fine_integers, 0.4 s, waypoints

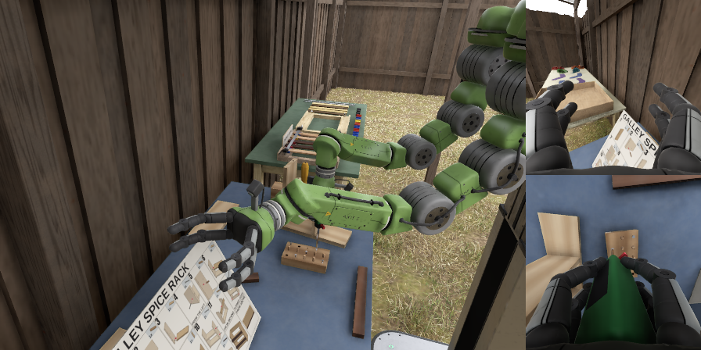R 490 57 168, 1 3 -100, 4 100 3, 18, tips 19 -16 145, 18 18 145, -18 18 145, -18 -18 145. L 605 654 424, 43 90 0, 90 -43 0, 114, tips 18 65 146, 18 -65 146, -18 -65 147, -18 65 147. Base. Camera 377 1060 790, 27 -86 -43, -95 -31 3
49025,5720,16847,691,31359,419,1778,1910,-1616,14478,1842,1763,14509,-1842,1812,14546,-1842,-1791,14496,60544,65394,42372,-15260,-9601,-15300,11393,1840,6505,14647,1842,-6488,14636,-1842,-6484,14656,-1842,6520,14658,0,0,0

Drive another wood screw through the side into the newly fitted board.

49003,5466,20542,696,31388,434,287,1743,1199,12879,1942,-2430,11814,-1742,-2395,11941,-1742,2215,12098,60525,65399,42389,-15258,-9603,-15302,11441,1840,6498,14650,1842,-6496,14629,-1842,-6509,14739,-1842,6468,14607,3,0,3
